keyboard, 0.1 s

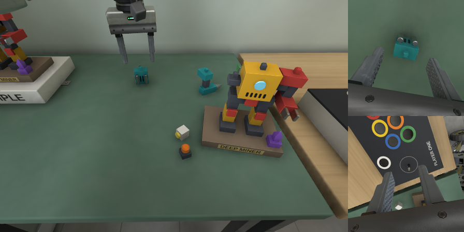R 467 35 216, -1 100 0, -19 0 -98, 36. L -101 213 452, 0 100 0, -99 0 -15, 64. Base. Head 8 45. Camera 297, 0 70 71, 100 0 0

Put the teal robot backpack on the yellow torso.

L> f3
